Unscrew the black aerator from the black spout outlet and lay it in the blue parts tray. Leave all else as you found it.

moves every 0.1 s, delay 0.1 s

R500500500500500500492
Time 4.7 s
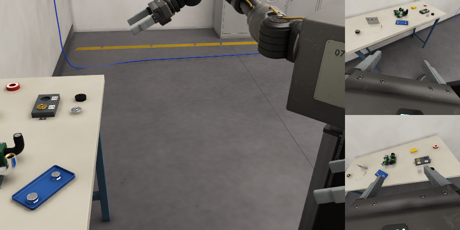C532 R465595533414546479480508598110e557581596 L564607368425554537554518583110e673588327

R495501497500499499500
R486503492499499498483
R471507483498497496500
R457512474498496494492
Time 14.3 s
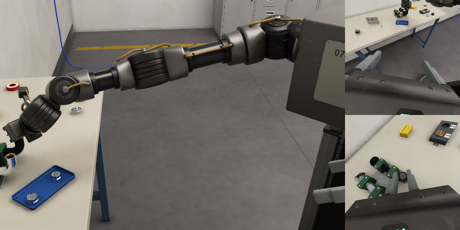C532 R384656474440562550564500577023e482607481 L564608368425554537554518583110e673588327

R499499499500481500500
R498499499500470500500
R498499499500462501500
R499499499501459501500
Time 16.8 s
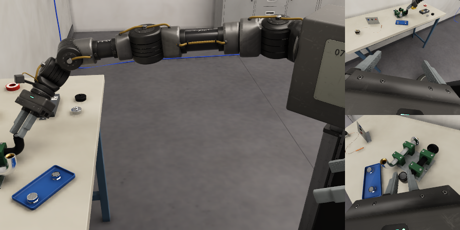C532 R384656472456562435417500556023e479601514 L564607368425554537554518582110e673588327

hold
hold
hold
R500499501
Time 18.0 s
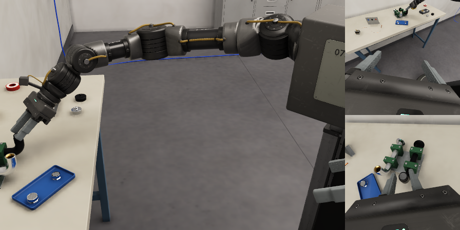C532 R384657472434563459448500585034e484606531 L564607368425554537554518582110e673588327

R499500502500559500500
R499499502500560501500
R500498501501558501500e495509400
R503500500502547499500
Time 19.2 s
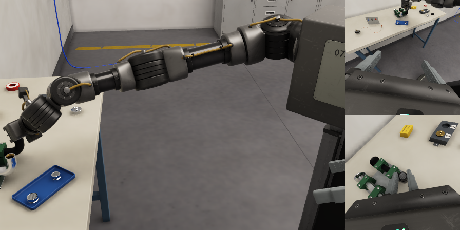C532 R384656474439562549562500578023e482609484 L564608368425554537554518583110e673588327

R498499498500463501500
R498499498500458501500
R499499498501457501500
R499499497501458500500
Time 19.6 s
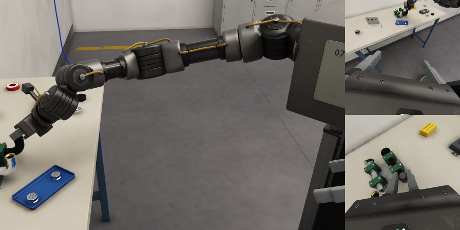C532 R384656473424562518524501597023e481612510 L564607368425554537554518583110e673588327

R500499497501458500500
R500499497500458500500
R500499497500458500500
R500499497501459501500
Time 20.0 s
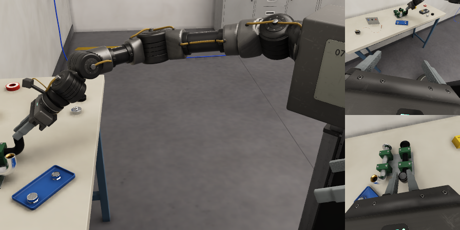C532 R384656473426563474468501595023e484608529 L564607369424554537554518582110e673588327

R501500497501461501500
R501501497500469501500
R501501497500478501500
R500499497501487501500
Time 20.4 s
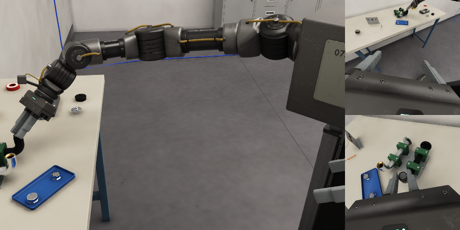C532 R384656472448562442426501567023e482605524 L564607368425554537554518583110e673588327

hold
hold
R500499498
hold
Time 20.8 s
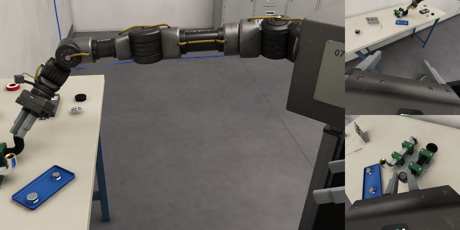C532 R384656472455563437419500558023e479601513 L564608368425554537554518583110e673588327

hold
R500499498499500501511
hold
hold
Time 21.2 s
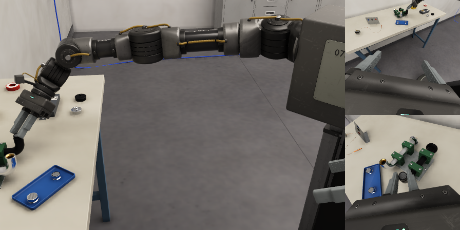C532 R384656472454563437419500558023e479601513 L564607368425554537554518583110e673588327

hold
R500502500500502499500e502502510
R500502501500508499500e506509528
R500500502501513500500
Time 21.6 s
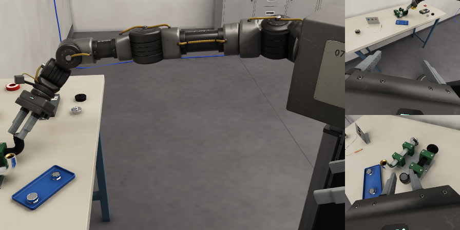C532 R384656471454562436419500559034e479602514 L564608368425554537554518583110e673588327

R499497503501520501500
R499497502500529501500
R499498501499536500500 L501500499
R499499501499543500500
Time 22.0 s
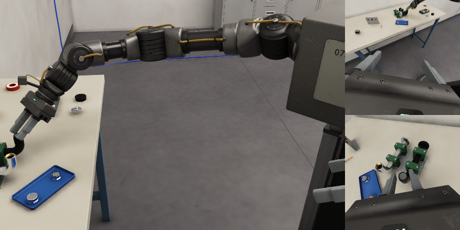C532 R384657472439563451437500578034e483607529 L564607369425554537554518582110e673588327

R499500501500548500500
R500501501501552500500
R500499501501553501500
R500500501501553500500
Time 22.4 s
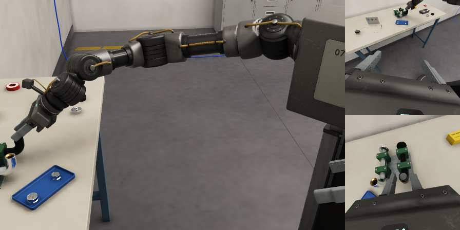C532 R383656473422563494493501600034e483611523 L564607368425554537554518583110e673588327

R501499501501552500500e497500405
R503500500501543499500
R505501500501531499466e507485424
R503498501501517500500
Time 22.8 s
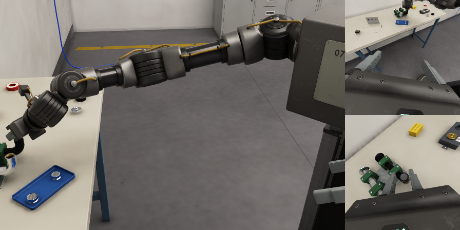C532 R383657473435563543556501583034e481612491 L564608368425554537554518583110e673588327

R502498501
R500498500501501501500
hold
R499498499501494500500
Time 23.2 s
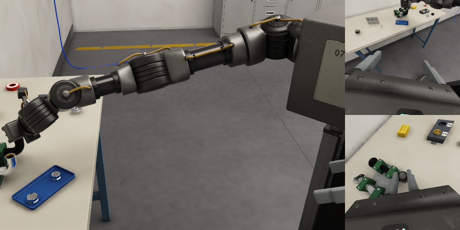C532 R384657474443563553568500573023e483609479 L564607368425554537554518583110e673588327

R499498499500486500500
R498498498500475500500
R498498499500465501500
R498498498500459501500
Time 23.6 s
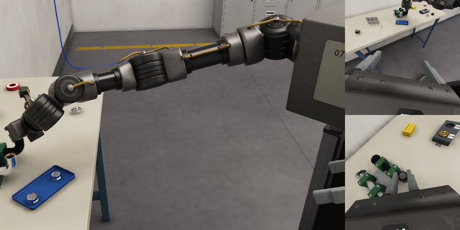C532 R384657474436563543556500583023e481613492 L563608368425554537554518582110e673588327

R498498498501458501500 L501500500
R498498497501458501500
R499498497501457501500
R499498497500457501500
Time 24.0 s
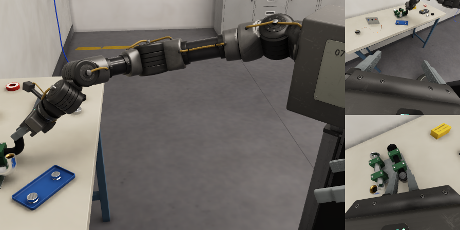C532 R384657473422563503504500600023e482614519 L564607368424554537554518583110e673588327

R499498497500457501500
R500499497501457501500
R500500497501459501500
R500500497500466501500
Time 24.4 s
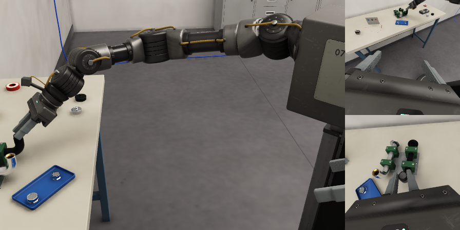C532 R384657472433563459448501586023e484609531 L564607369424554537554518583110e673588327

R500501496500474501500e485482453
R500499497500484501500e489483459
R500498497 L500500499
L500500499
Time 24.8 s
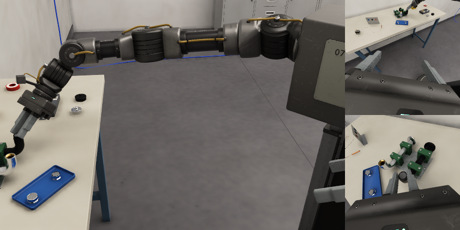C532 R384656472452562438421501561023e480603517 L564607368425554537554518583110e673588327

hold
hold
R500498498500500501511
hold
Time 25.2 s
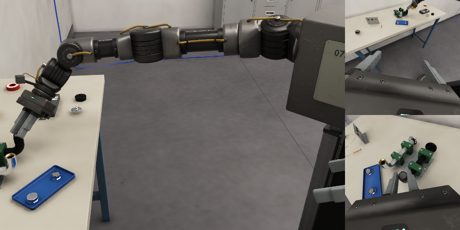C532 R384656472453563438420501560023e480602516 L564607368425554537554518582110e673588327

hold
hold
R500502500500501500500
R500502500500508500500
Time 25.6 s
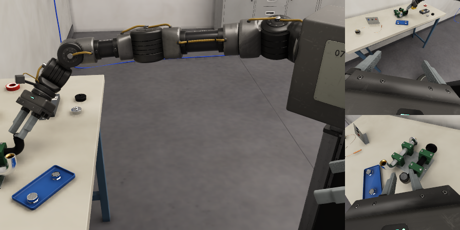C532 R384656471453562438420500560034e480603517 L564607368425554537554518583110e673588327

R499501501500514500500
R498497503500522500500
R499497502500533500500
R500498500500542501500
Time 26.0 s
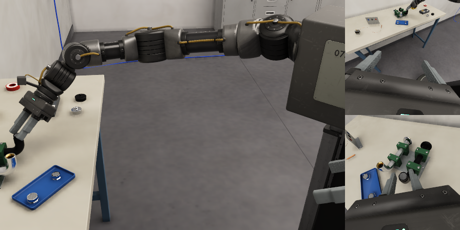C532 R384657472443563447432500573034e483607527 L564607368425554537554518582110e673588327

R500499500500550501500
R499500501500556500500
R498500502500561500500
R499500502501560500500
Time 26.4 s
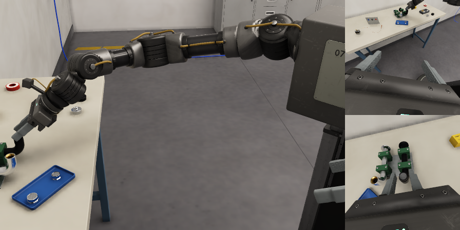C532 R383656473422562491489501599034e483613524 L564607368425554537554518583110e673588327

R502500501501556500500e497500402
R504500500501543500500
R506500500501531499466
R503497501502516500500e506486453
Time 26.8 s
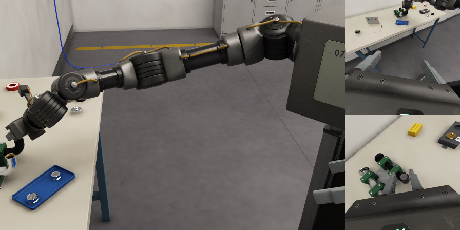C532 R383657473436563544557501582034e482613491 L564608368425554537554518583110e673588327

hold
hold
hold
hold
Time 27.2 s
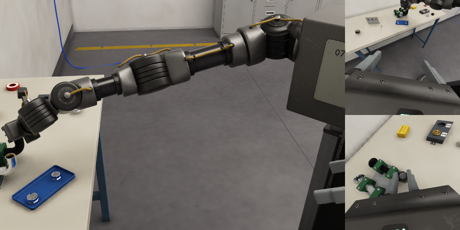C532 R384656474443562553568500573023e483610479 L564607368425554537554518583110e673588327

R499499499500497500500
R499499499500492500500
R498500499500483500500
R498500499500471501500
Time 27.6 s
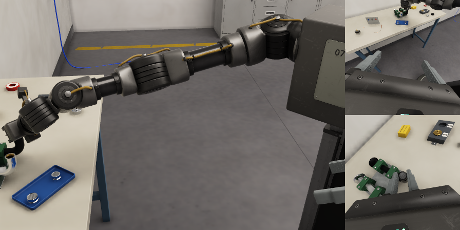C532 R384656474441563551566500575023e483612483 L564608368425554537554518583110e673588327

R497499498500461501500
R498499498501457501500
R498499498501456500500 L500500500
R498499497501457501500
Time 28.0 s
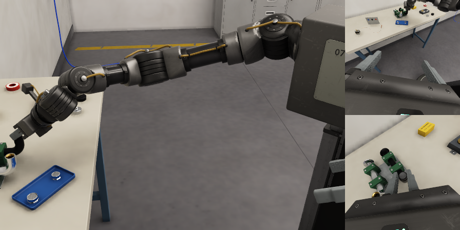C532 R384656473425563520527501596023e482618509 L564607368425554537554518583110e673588327

R499499497501458501500
R499499497501458501500
R499499497501458501500
R499500497501459501500
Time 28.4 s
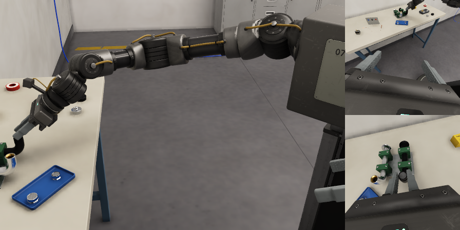C532 R384656473426563476470501595023e485613529 L564607369424554537554518582110e673588327

R500501497501462500500
R500502496501470500500e488480464
R500502496500478501500e487477453
R500500496500487501500e490481461
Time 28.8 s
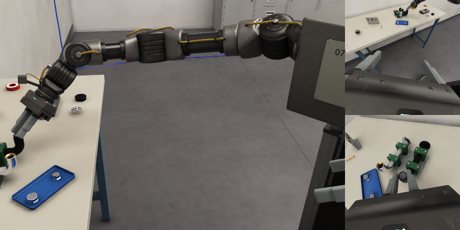C532 R384656472447563443427501569023e482607524 L564607368424554537553518583110e673588327

R499499497
hold
hold
hold
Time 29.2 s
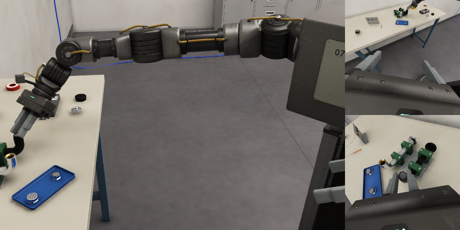C532 R384656472453563438420501560023e479602514 L564607368425554537554518583110e673588327

R499499497500499501511
hold
hold
hold
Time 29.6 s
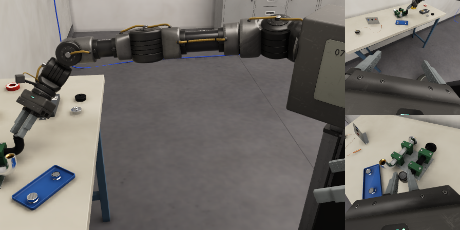C532 R384656472453563438420500560028e479602513 L564607368425554537554518583110e673588327

R501502499500502500500
R501502500500507500500
R500500502500511500500
R499498504500513500500
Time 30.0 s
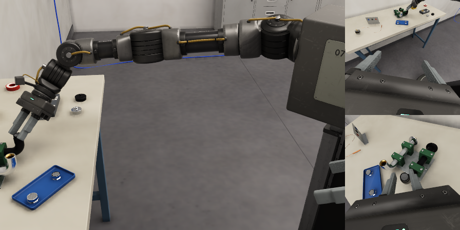C532 R384657471451563439422500563034e480604517 L564607368425554537554518583110e673588327

R498498502500518500500
R499499501500529500500
R500499500500540501500
R500499501500548501500
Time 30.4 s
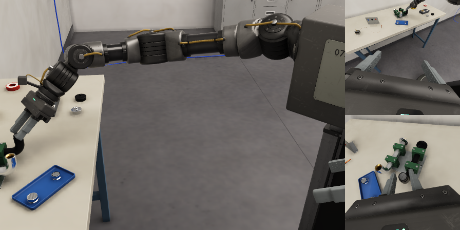C532 R383657472438563454441500581034e484610528 L564607368425554537554518582110e673588327

R499500502500555501500
R499500502500560501500
R499500501500561501500
R502500500501556500500e495498406
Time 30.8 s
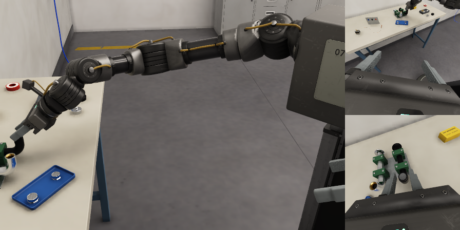C532 R383656473422562505507501600034e483617518 L564607368425554537554518583110e673588327

R504500500501545499500
R505499500501531499466
R503496501501517500500
hold
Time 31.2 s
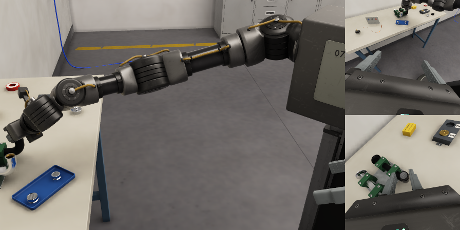C532 R384657474440563549564500577030e482613485 L564608368425554537554518583110e673588327

hold
R500497499500499500500
R500497498500494500500e499511521
R500497498500485500500
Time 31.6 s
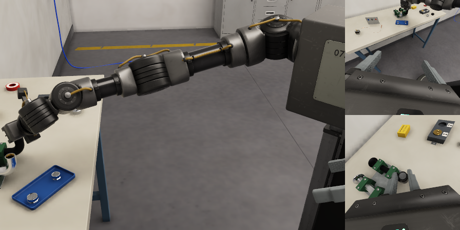C532 R384657474443563553568500574027e483611481 L563607368425554537554518583110e673588327

R499498497500471501500
R499497498500461501500
R499497497501456501500
R500499498500498500500
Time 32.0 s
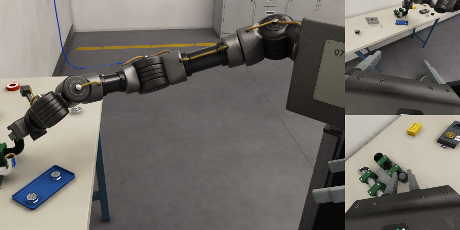C532 R384657474434563540553501585025e482618496 L564607369425554537554518582110e673588327

hold
hold
hold
hold
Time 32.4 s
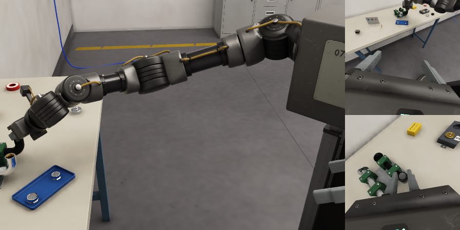C532 R384657474433563540552501585025e482619497 L564607368425554537554518583110e673588327

hold
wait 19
R500499498500500500510
R500499498500500500509
hold
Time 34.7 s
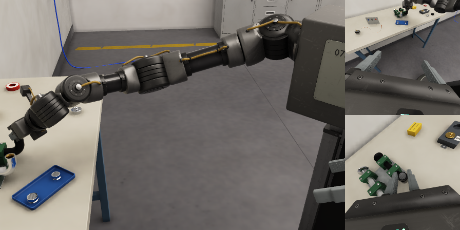C532 R384657474433563540552501586029e482618496 L564607368425554537554518583110e673588327

hold
R500500501500502500500
R500498501501507500500
R501497499502512500500
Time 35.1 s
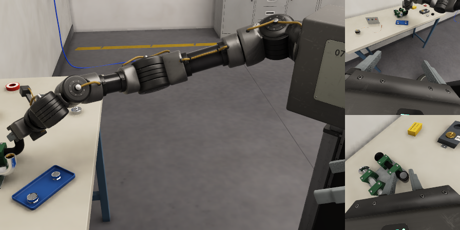C532 R384657473433563540552501585034e482618496 L564607368425554537554518583110e673588327

R501497498502511500500
R501498499501508501500
hold
hold
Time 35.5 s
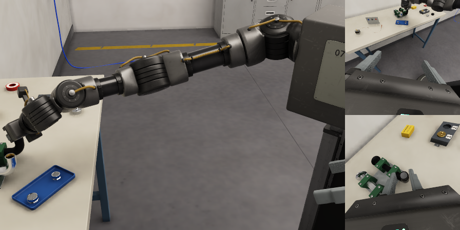C532 R384656473439562550563500577034e482614486 L564608368425554537554518583110e673588327

hold
R500499500500500500466
hold
R501499500
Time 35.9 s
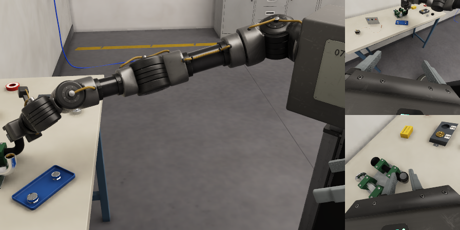C532 R384656474439562550564500577034e483614486 L564607368425554537554518583110e673588327

R500500500500500500500
hold
hold
hold
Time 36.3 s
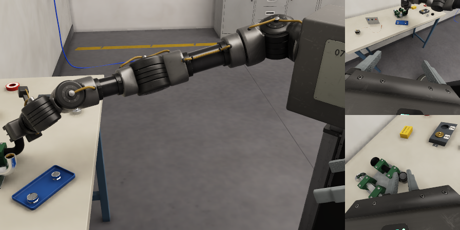C532 R384656474440562551564500577023e483614485 L564607368425554537554518583110e673588327

R500500499
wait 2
R499500499500492500500
R499501498500483500500
R498501498499469500500
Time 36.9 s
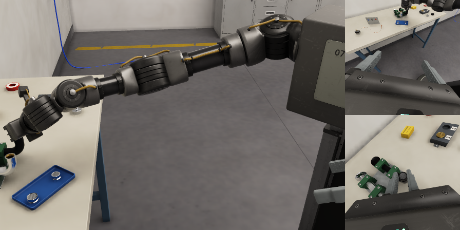C532 R384656474437562547560500580023e482615487 L564607368425554537554518583110e673588327

R498500498500459500500
R498500498500453500500
R499500497501452500500
R499500497501451501500
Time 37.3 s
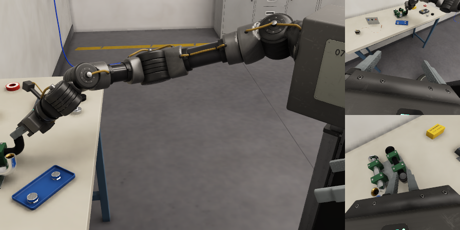C532 R384656473422562508510501599023e483620513 L564607369424554537554518583110e673588327

R500500496501451501500
R500501496501452500500
R500501497501455500500
R500501497501463500500
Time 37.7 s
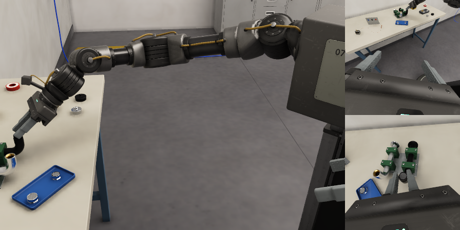C532 R384655472433562459448500585023e485614530 L564607369424554537554518583110e673588327

R501501497501474501500
R500500497500485501500
R500500497
hold
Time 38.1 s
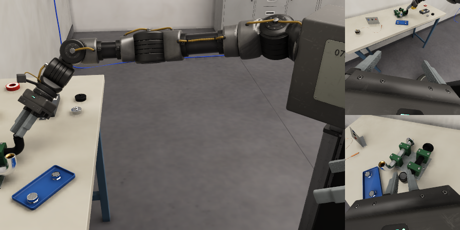C532 R384655472450562440424500564023e481607520 L564607368425554537554518583110e673588327

hold
R500500498500500500511
hold
R500500498
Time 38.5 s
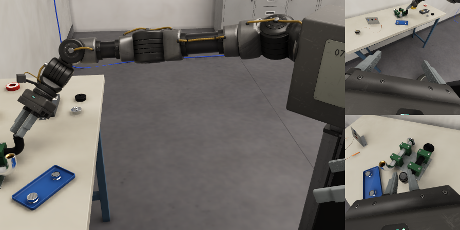C532 R384655472450562440423500564032e481606519 L564607368425554537554518583110e673588327

hold
R500501500500503500500
R500501501500510500500
R499501501500516500500 L500500500
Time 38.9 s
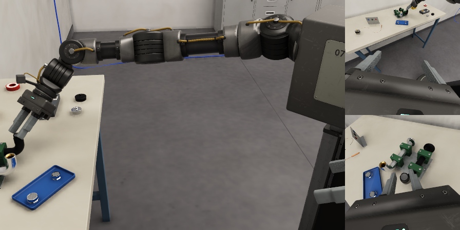C532 R384656471448562441425500566034e481606519 L564607368425554537554518583110e673588327

R499499502500523500500
R499499501500537500500
R499499501500551501500e506525496
R499499501500560501500
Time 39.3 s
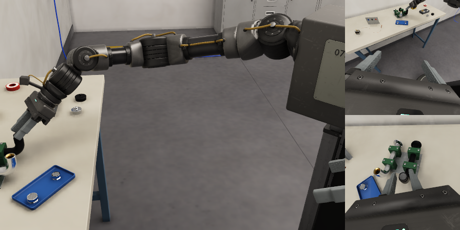C532 R383656472430563465455500589034e485614529 L564607368425554537554518582110e673588327

R500500503500561501500
R500500502501557500500
R502501501501551500500
R503499500501541500500
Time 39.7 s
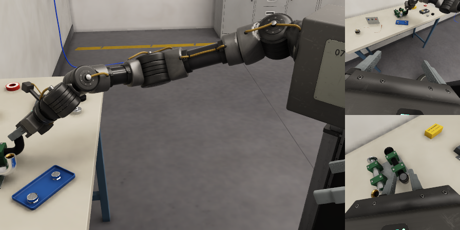C532 R383656473425562523530501595034e484621512 L564608368425554537554518583110e673588327

R503498500501530500500
R502497501501518500500
R501498501501510500466
hold
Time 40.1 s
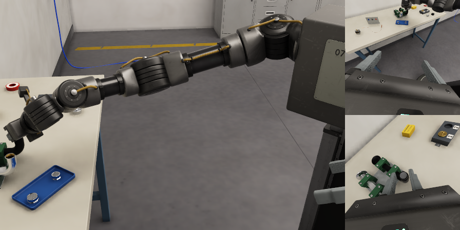C532 R384656473439562549563500578034e483616489 L564608368425554537554518583110e673588327

hold
hold
R499499499500500500500
hold
